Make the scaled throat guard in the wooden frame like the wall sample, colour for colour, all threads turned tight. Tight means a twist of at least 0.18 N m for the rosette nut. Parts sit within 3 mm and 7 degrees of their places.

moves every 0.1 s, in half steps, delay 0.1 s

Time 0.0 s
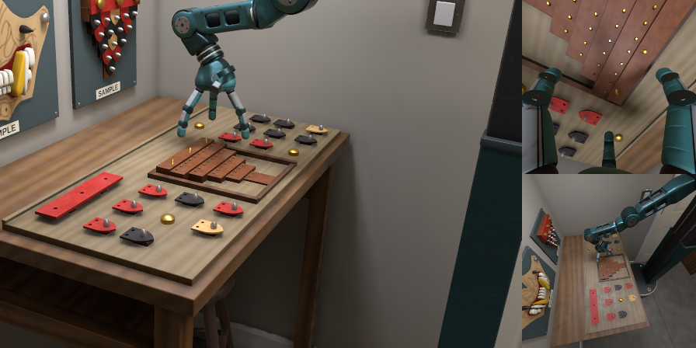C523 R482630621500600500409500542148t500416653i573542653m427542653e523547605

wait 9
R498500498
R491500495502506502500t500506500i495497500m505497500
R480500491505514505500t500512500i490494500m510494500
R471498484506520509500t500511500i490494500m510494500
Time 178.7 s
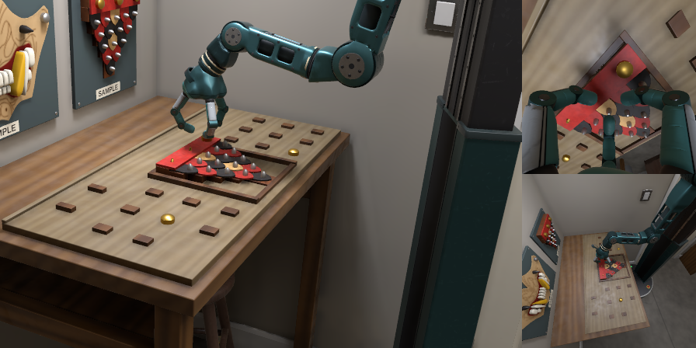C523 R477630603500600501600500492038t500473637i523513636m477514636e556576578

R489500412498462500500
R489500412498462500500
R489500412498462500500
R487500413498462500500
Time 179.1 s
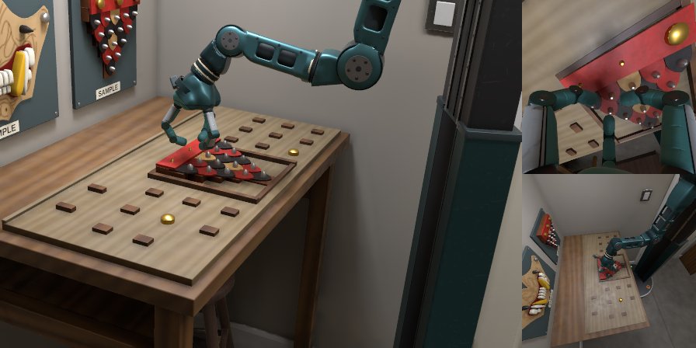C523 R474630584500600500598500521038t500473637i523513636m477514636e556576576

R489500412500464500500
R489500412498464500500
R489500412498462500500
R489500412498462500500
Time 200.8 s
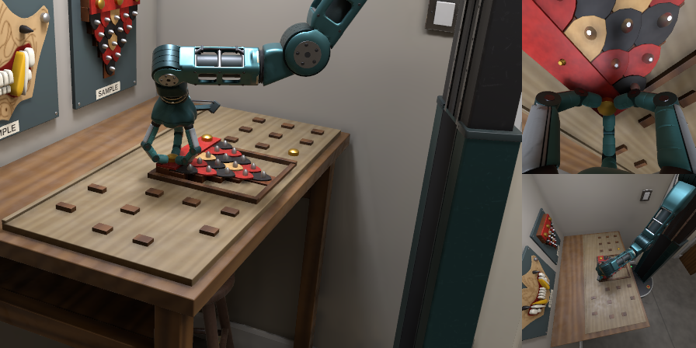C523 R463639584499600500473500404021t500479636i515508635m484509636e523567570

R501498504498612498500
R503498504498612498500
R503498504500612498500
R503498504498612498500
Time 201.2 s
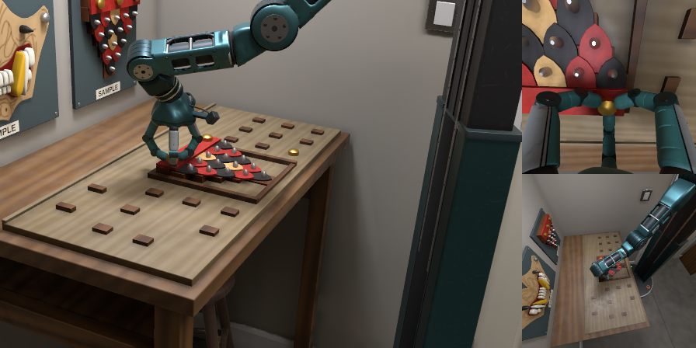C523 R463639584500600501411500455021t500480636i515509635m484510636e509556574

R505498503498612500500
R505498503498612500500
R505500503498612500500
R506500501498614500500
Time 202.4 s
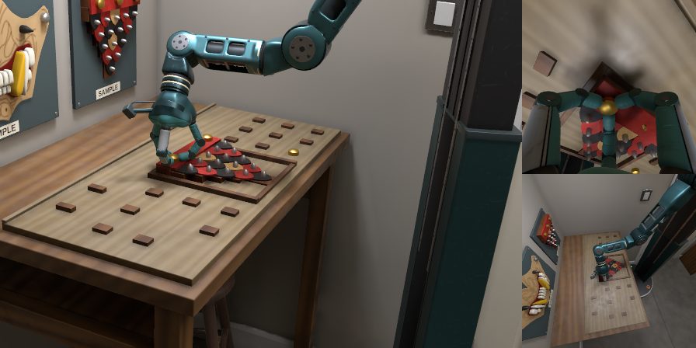C523 R463639584502600501545498589020t500480636i516509636m485509636e533572583

R502498498499612504500
R502498498501610504500t500505497i493495496m507496496
R502498498501604504500t500501499i499499499m501499499
R500498498501592504500t500499500i501500500m499500500
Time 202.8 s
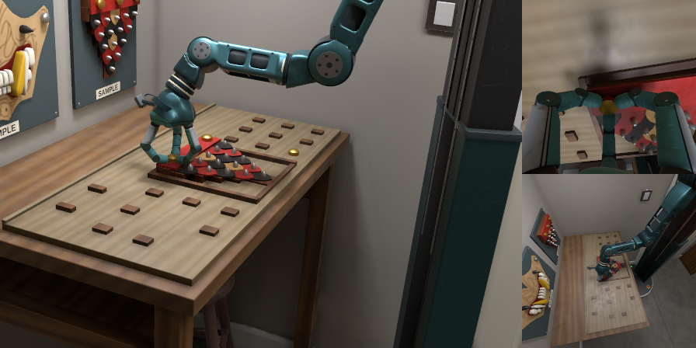C523 R464639584502600500596498529022t500479636i516509636m484509636e544576578

R500498498501558504500t500499500i501501500m499501500
R498498500501522504500t500499500i501501500m498501500
Rt500498499i502501499
Rt500497499i503502499m497502500
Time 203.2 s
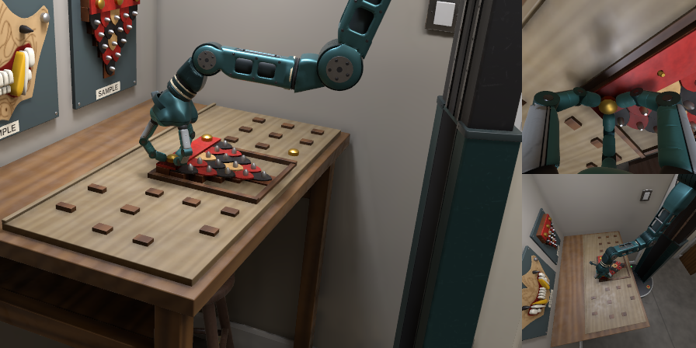C523 R464639584500600500600500504026t500477636i518510636m482510636e546577576

Rt500498500i502501500
Ri502501500
R500500498i501501501m498501500
hold
hold
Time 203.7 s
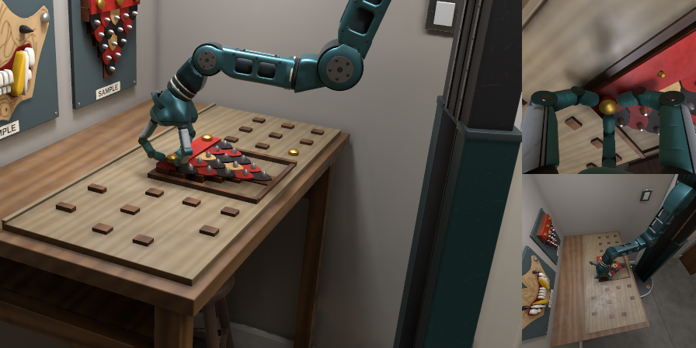C523 R463639584500600500600500504031t500475636i520512636m479512636e547577576

hold
R500500500500460500500
R500500500500420500500
R498500500500400500500
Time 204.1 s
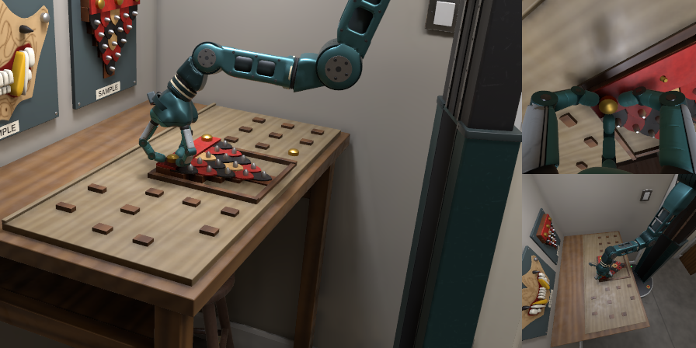C523 R464639584500600500595500532032t500475636i521512636m479512636e545577578

R498500502500392500500
R498500502500390500500
R498500500500390500500
R498498500500388500500
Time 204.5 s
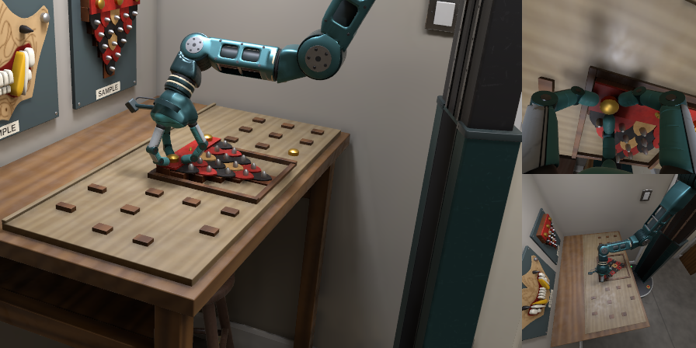C523 R464639584500600501541499591032t500475636i521512636m479512636e534572583

R498498500498388500500
R498500500500390498500
R498500500500390498500
R498498500500390500500
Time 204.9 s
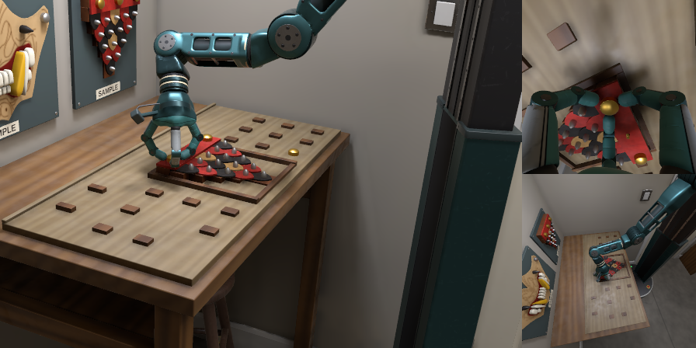C523 R463639584500600500460500592032t500475636i521512636m479512636e518562585

R500498498500390500500
R502500498500388500500
R500498498500388500500
R500500498502390500500
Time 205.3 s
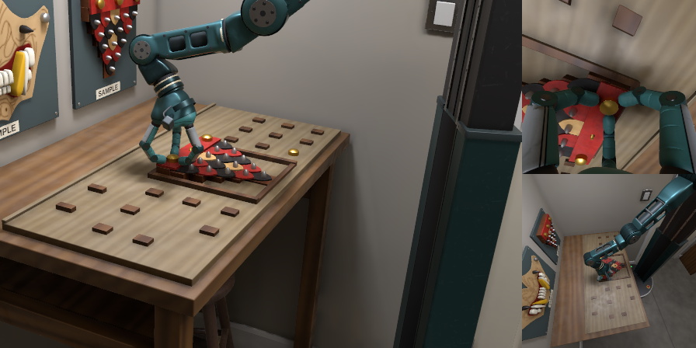C523 R463639584499600500405499532032t500475636i521512636m479512636e506552582

R500500498502390500500
R500500500500390500500
R502500500500388500500
R502500500502390500500
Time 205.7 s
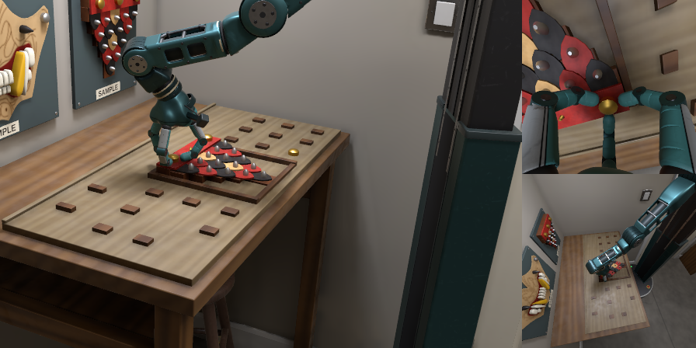C523 R463639584499600499412499452032t500475636i521512636m479512636e509556575

R502500500502390500500
R502500500502390500500
R502500500500390500500
R502500500500390500500
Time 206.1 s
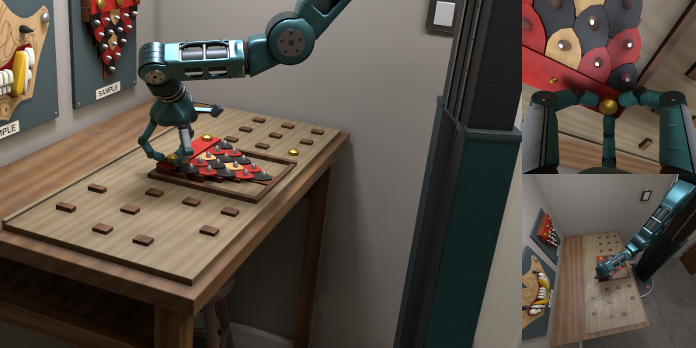C523 R463638584500600499476499403032t500475636i521512636m479512636e524567571

R502500500500388500500
R502500500500388502500
R502502500500390502500t500502500i499499500m501500500
R502502502500394500500t500506500i496498500m504498500
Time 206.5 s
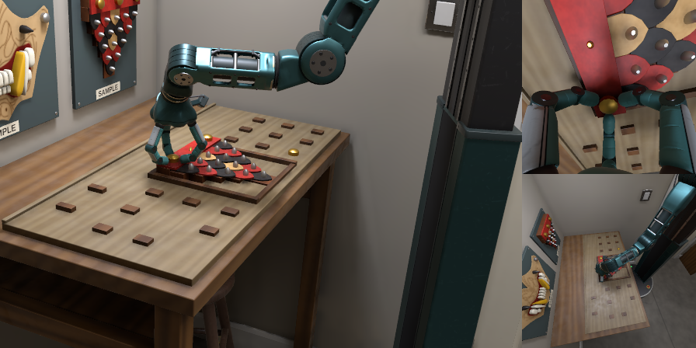C523 R463639584500600500556500417032t500476636i521512636m479512636e539575572

R500500502500396500500
R498500502500422502500t500499500i496497500m504498500
R500500500500462502500i499500500m504498500
R502500500500512500500m504498500
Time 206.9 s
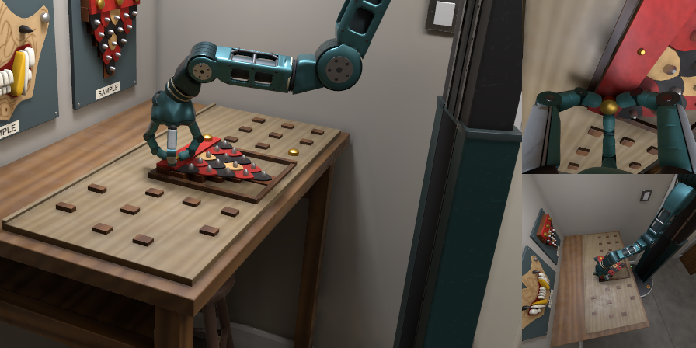C523 R463638584500600500591500460025t500477636i517510637m483510637e545577574

R500502500500562500500t500504498i496498497m503498497
R498502500500594500500t500508496i491495494m508496494
R498500500500606500500t500511495i487492491m512493491
R498500500500610500500
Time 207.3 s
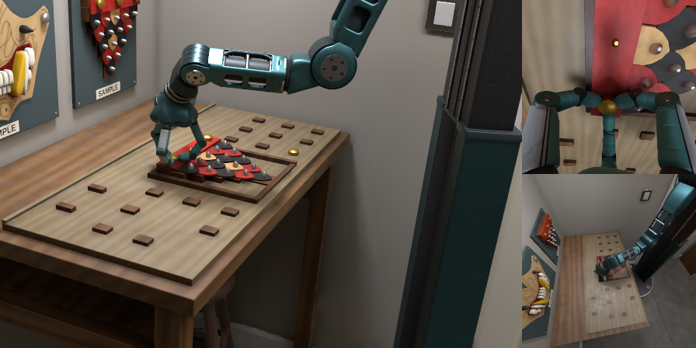C523 R464639584500600499553500415022t500479636i516509635m484509636e539575572

R498498500500612500500
R500498502500612500500
R500498502500612498500t500508495i489494493m511494492
R500500500500612498500
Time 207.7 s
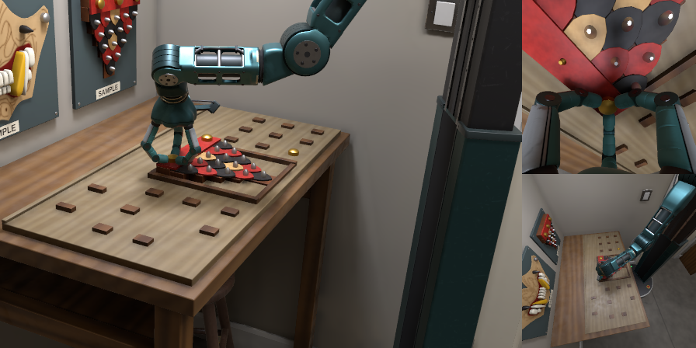C523 R463639584499600499472499404021t500480636i516509636m484509636e523567571

R500500502500610500500i488494492m512493491
R502500502500610500500t500508495i488494492
R502498502500610498500i488494492
R502498500500610498500
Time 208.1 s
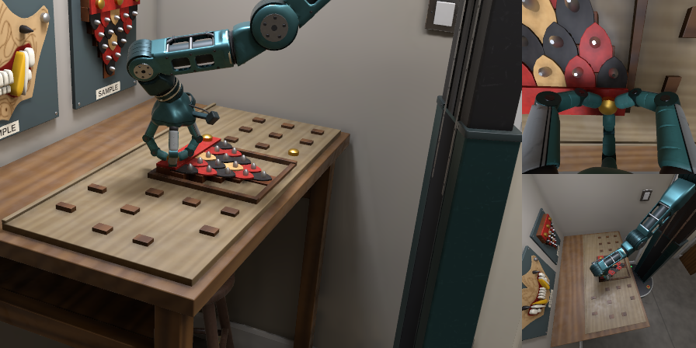C523 R463639584499600500410500456021t500480636i516509636m484509636e508555575

R502498500500612500500
R504498499498612500500
R504498501498612500500
R502500502500610500500
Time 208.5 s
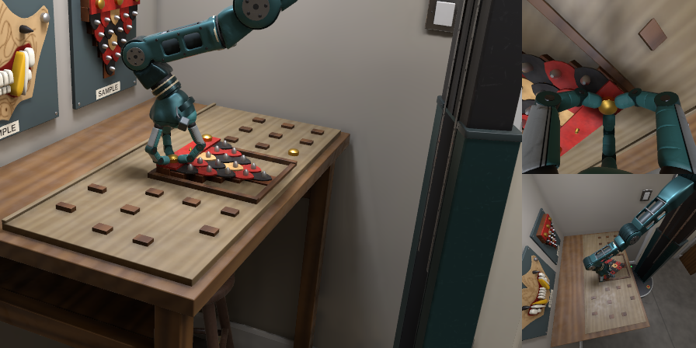C523 R463639584500600501407500537021t500480636i516509636m484509636e505552582

R502500500500610500500
R502500500498612502500t500509495i488494492m512494492
R502498500498612502500i488494492m512494492
R502498500500612502500i488495492m512494492
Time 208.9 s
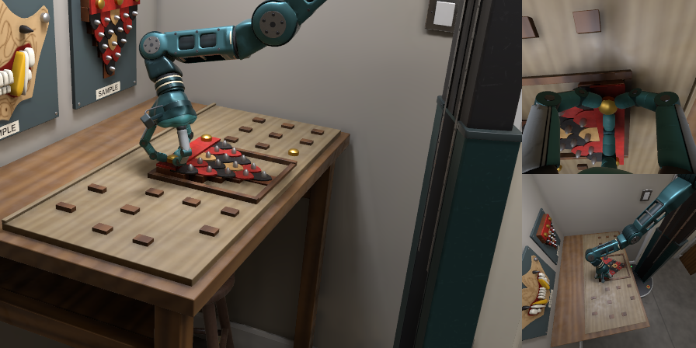C523 R463639584501600500464500593021t500480636i516509636m484509636e518562585

R502500500500612502500i487495492m512494492
R500500500501612504500t500509494i487495492m512494492
R500498500501612504500i487495492m512494492
R500498500501612504500i487495492m512494492
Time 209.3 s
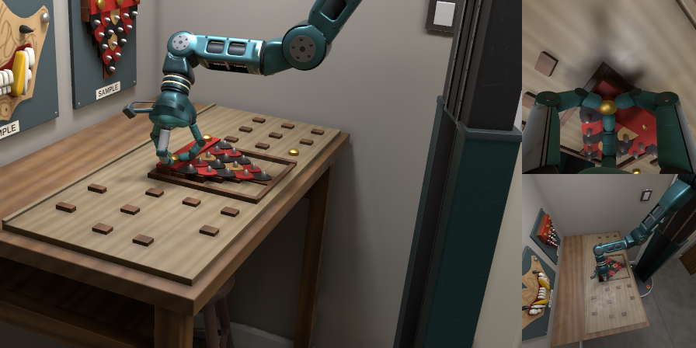C523 R464639584502600500545499589021t500480636i516509636m484509636e534572583

R500498500501612504500i487495492m512494492
R500498500501610504500t500505497i492497496m507496496
R498498500503604504500t500501499i498499499m501499499
R498498500503594504500t500499500i501500500m499500500
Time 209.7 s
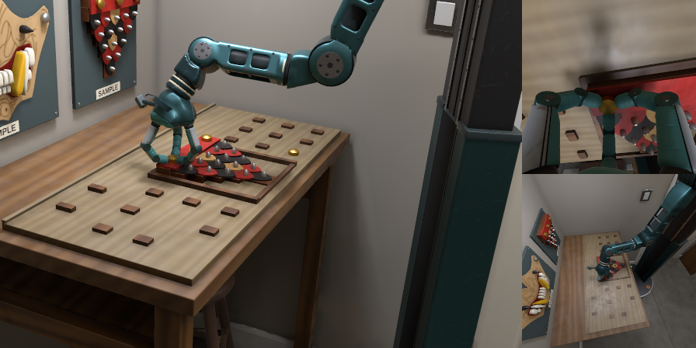C523 R464639584502600499596499529022t500479636i516509636m484509636e545576578

R496498501501558504500t500499500i502501500m499501500
Rt500498500i502501500m498501500
Rt500498500i502501500
Ri502501499m498501499
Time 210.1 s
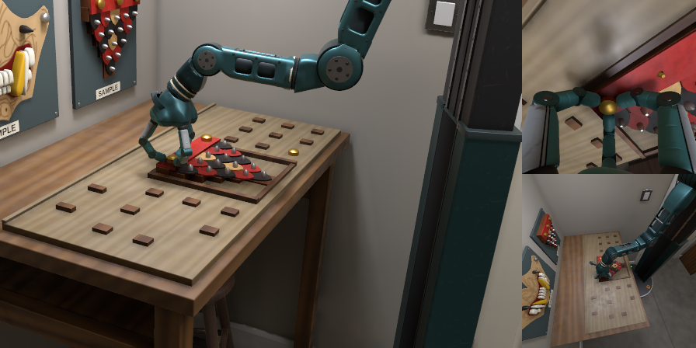C523 R463639584500600499600500504027t500477636i518511636m481511637e546577576

R500500500500494500500i502501500
R502500500500460500500m499501499
R502500500500424500500
R500500500500402500500i501501500m499501500
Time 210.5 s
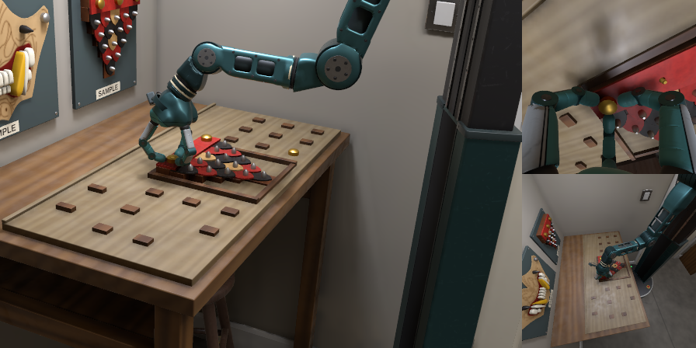C523 R464639584500600500595500533030t500476636i520511636m480512636e545577578

R498500500500394500500
R498500502500390500500m499501501
R498500502500388500500
R498500500500388500500
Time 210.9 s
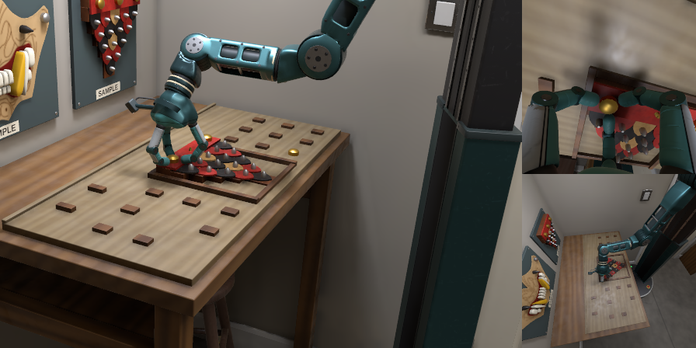C523 R464639584500600500541500591032t500476636i521512636m479512636e534572583

R498500500500388500500
R498498500500390500500
R498498500500390498500
R500500498500388498500
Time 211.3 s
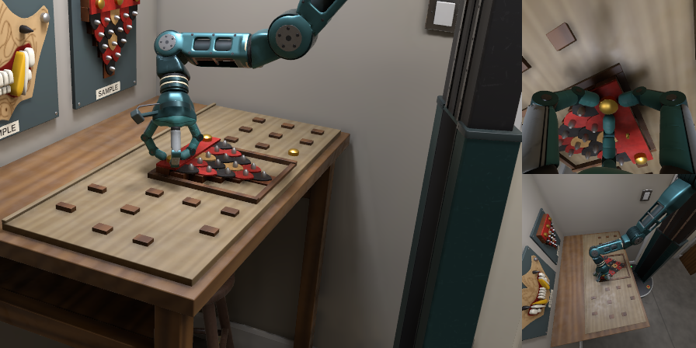C523 R463639584500600501460499592032t500476636i521512636m479512636e518562585

R500500498500388500500
R500500498500390500500
R500498498500390498500
R502500500502390498500
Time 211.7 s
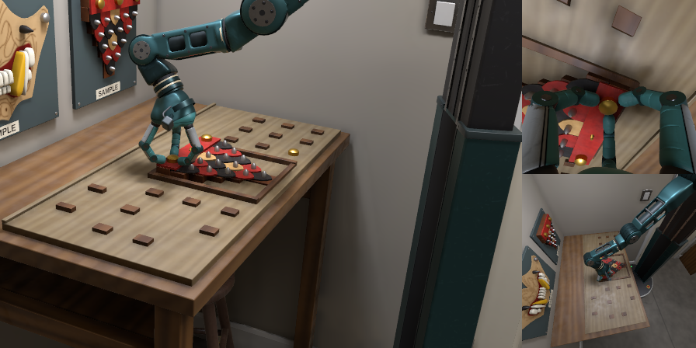C523 R463639584500600500405500533032t500476636i521512636m479512636e505551582

R502500500500388500500
R500500500500388500500
R502500500500390500500
R502500498500390502500
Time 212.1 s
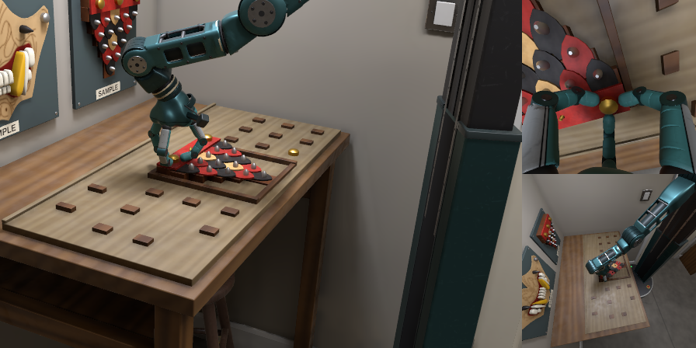C523 R463639584500600499413500452032t500476636i521512636m479512636e509556575

R502502498502390502500
R502500500502390500500
R500500500502390500500
R502500500500390500500
